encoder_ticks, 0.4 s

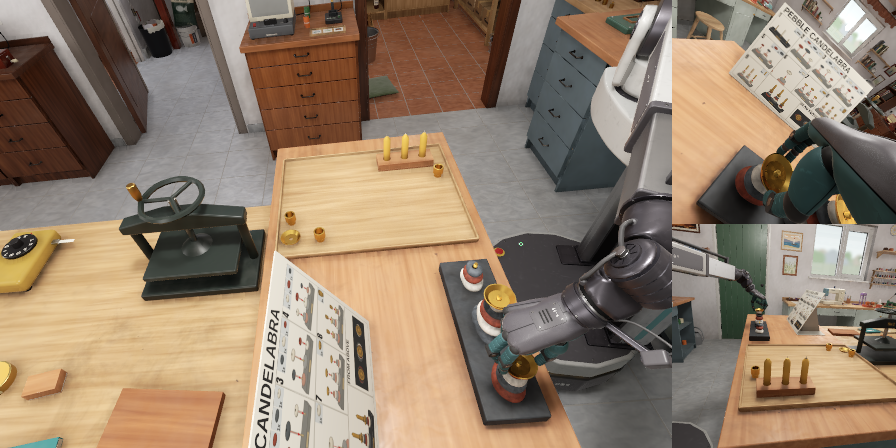R joints -66 84 160 -33 -64 64, 412 622 925, 0 1 -100, 98 20 0, 46, tips 15 13 122, 24 75 123, 7 75 124, -8 29 64, -17 31 57. Torso joints 697. Base. Camera 612 905 1532, 17 -67 -72, -98 -15 -9
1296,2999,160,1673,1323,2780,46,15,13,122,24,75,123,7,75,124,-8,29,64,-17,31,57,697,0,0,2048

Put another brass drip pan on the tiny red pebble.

1296,2999,160,1673,1323,2780,50,14,12,123,25,77,123,7,77,124,-8,29,64,-17,31,57,697,0,0,2048
